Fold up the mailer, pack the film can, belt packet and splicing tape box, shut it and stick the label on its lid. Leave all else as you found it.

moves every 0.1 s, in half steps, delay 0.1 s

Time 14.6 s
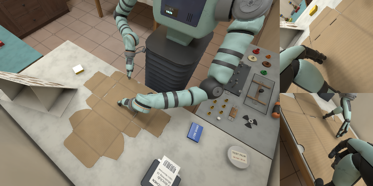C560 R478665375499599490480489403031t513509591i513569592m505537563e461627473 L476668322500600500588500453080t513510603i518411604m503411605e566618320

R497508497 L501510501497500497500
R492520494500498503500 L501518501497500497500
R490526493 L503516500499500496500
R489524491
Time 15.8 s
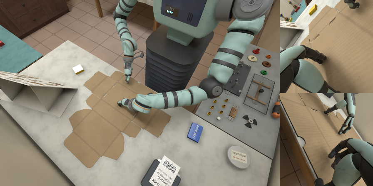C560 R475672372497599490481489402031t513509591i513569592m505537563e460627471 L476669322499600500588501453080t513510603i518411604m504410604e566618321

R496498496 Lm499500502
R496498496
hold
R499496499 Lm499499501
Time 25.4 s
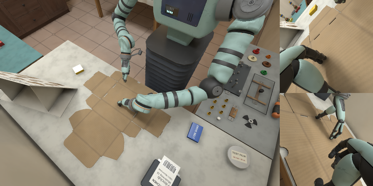C560 R472662368498599489480489403031t513509591i513569592m505537563e458628466 L476669322499600500588501453080t513510603i518411604m503410605e566618321

R466470453
R460482447
R459496445
R459508445500500500500
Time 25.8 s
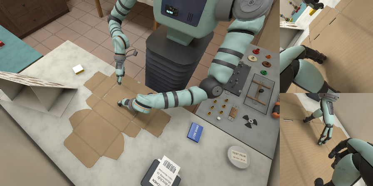C560 R465656358498599490480490403031t513509591i513569592m505537563e452627456 L476669322499600500588501453080t513510603i518411604m504410605e566618321

R462516448 Lm500501502
R470520460
R481518474
R490510490
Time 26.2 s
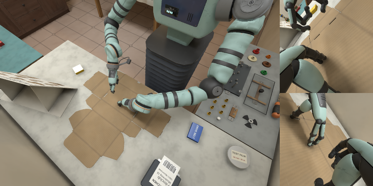C560 R458659348499600490480490402031t513509591i513569592m505537563e449626446 L475669322499600500588501453080t513510603i518411604m504410605e566618321

hold
R500498500
R500498500
Lm499502502
R503496503
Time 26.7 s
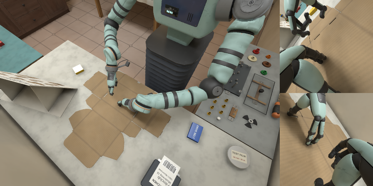C560 R456661345498599490480490403031t513509591i513569592m505537563e449626445 L476669322499600500588501453080t513510603i518411604m504410605e566618321

R512484519
R526472536
R532476545 L503508500497500494500
R534486547 L503504500500500497500m499501502
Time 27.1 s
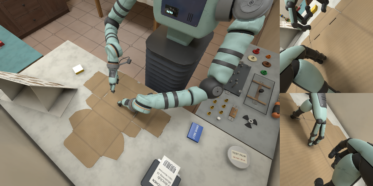C560 R458659348498599490480490403031t513509591i513569592m505537563e449626449 L475669322499600500588501453080t513510603i518411604m504410605e566618321

R534498547
R530508546 L503504500
R510508540489494505500 Lm499501500
R488504537477486511500 Lm499501500
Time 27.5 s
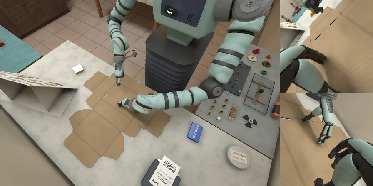C560 R466657360498599489480489403031t513509591i513569592m505537563e453627458 L476669322498600501588502453080t513510603i518411604m504411607e567619321

R477502533471484514500
R474502533471484514500 Lm499501500
R477504533471484514500
R480504531473486512500
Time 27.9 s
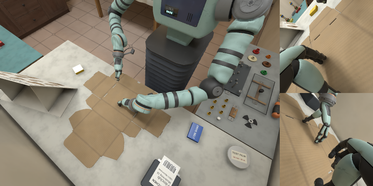C560 R461658367491595470493469405031t513509591i513569592m505537563e453621474 L476669322498600501588502453080t513510603i518411604m503411606e567619321

R488500520483490508500 Lm499501500
hold
Lm500501500
R501498499 Lm500501500
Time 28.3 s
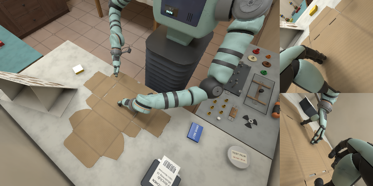C560 R458658371488589457502457410031t513509591i513569592m505537563e454616482 L476669322499600500588501453080t513510603i518411604m503410605e567619321

R503494500501502499500
R513472502506504497500 L503502500
R525456503511506495500
R542474504521510491500
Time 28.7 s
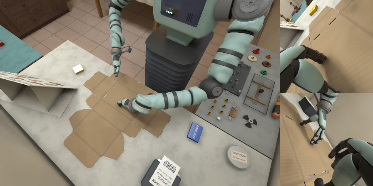C560 R459656371488590459500459409031t513509591i513569592m505537563e454616482 L476669322499600501588501453080t513510603i518411604m503410605e566619321

R555504505527516488500
R559518507529518486500e530546465
R558524508529516486500e532544464
R545544507523512489500 Lm500501501
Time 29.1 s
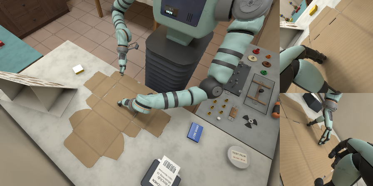C560 R470656373493597477487476404031t513509591i513569592m505537563e458623477 L476669322499600500588501453080t513510603i518411604m503410605e566619321

R530558505517508492500
R515540505
hold
R501500501
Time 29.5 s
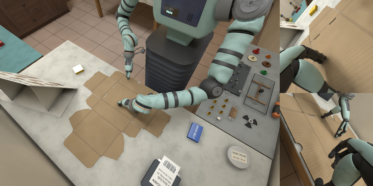C560 R477666374498599490480490403031t513509591i513569592m505537563e464629473 L476669322499600500588501453080t513510603i518411604m503410605e566619321

hold
R500498500
R499506499 L503508500497500494500
R497516494 L501512501496500493500m500502501
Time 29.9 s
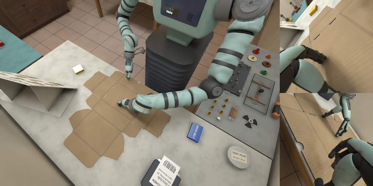C560 R477666374498599490480490403031t513509591i513569592m505537563e465629473 L476669322499600500588501453080t513510603i518411604m504410605e566619321

R496520493 L503514500
R496518493 L503514500
R496510493
R495502491 Lm500502502
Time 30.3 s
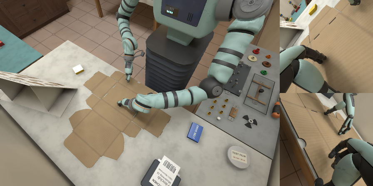C560 R476671373498599490480490403031t513509591i513569592m505537563e465629472 L476669322499600500588501453080t513510603i518411604m503410604e566618321

hold
R499498499
R499502499
R499506499 Lm499502503
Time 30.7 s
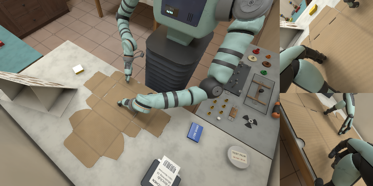C560 R476671372498599490480490403031t513509591i513569592m505537563e464630471 L475669322499600500588501453080t513510603i518411604m504410605e566619321

R497504497
R494500494
R493498493
R494498494
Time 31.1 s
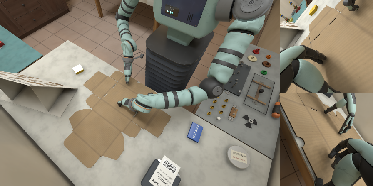C560 R475672371498599490480490403031t513509591i513569592m505537563e464630470 L476669322499600500588501453080t513510603i518411604m503410606e566619321

Rt499500500
R496496496 Lm500501501
R497492494t498501499
R497488497
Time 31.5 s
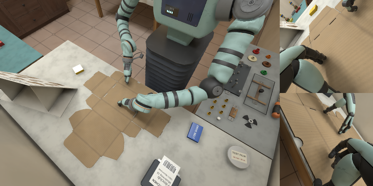C560 R475672371498599490480490403033t514507592i513569592m505537563e464630470 L476669322499600500588501453080t513510603i518411604m503410606e566619321

R497486497
R496484496t498503499
R496480493t498503499
R495478491t498502499 Lm501501501
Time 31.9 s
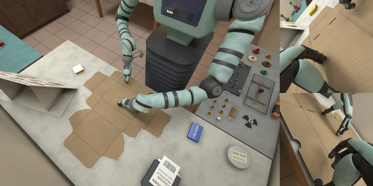C560 R474669370498599490480490403032t513509591i513569592m505537563e463630470 L476669322499600500588501453080t513510603i518411604m503410605e566619321

R495474491t500499500
R490468490
R486462483
R482460476
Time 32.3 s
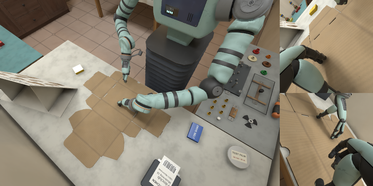C560 R473663368498599490480490403031t512509591i513569592m505537563e461629467 L476669322499600500588501453080t513510603i518411604m504410605e566619321

R474462464 Lm500502501
R467470454
R462482448
R459494445 Lm500502502
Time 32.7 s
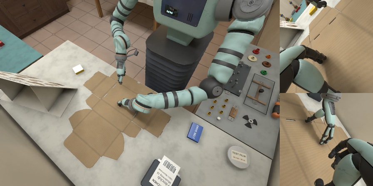C560 R467656361498599490480490403032t512509591i513569592m505537563e456629458 L475669322499600500588501453080t513510603i518411604m504410605e566619321

R459506445
R463516450
R471520461
R482518476
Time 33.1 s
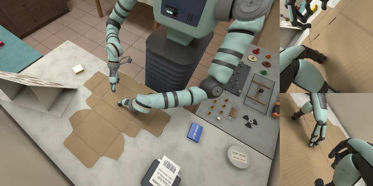C560 R459658349498600490480490402032t512509591i513569592m505537563e451627448 L475669322499600500588501453080t513510603i518411604m504410605e566619321

R490510490 Lm499502502
hold
R500498500
hold
hold
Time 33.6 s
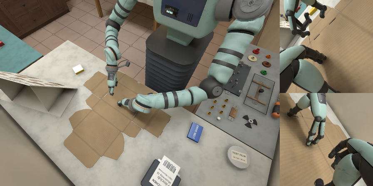C560 R456661345498599490480490403032t512509591i513569592m505537563e451627445 L475669322499600500588501453080t513510603i518411604m503410605e566619321

R503496503 Lm500502502
R512484519
R526472536
R533476546 L503508500499500496500
R534486547 L503504500500500497500
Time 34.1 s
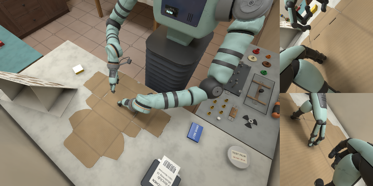C560 R458659348498599490480490403032t512509591i513569592m505537563e452628448 L475669322499600500588501453080t513510603i518411604m504410605e566619321

R534498547 L503502500m499502502
R530506546499498501500
R509508541489492505500e502486559
R488506537477486511500e491470572
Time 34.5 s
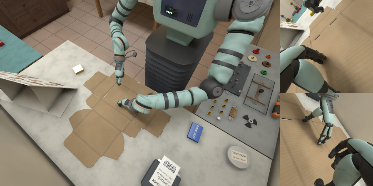C560 R466657360498599489481489403032t512509591i513569592m505537563e456629458 L475669322498600501588502453080t513510603i518411604m504411606e567619321

R477504533471484514500 Lm500502500
R475502532471484514500
R477502533471484514500
R478502532473486512500 Lm500501500
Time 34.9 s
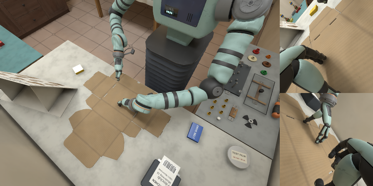C560 R462658367491595470494469405032t512509591i513569592m505537563e454622474 L475669322499600500588501453080t513510603i518411604m503411606e567619321

R488500520483492508500
hold
Lm500501500
hold
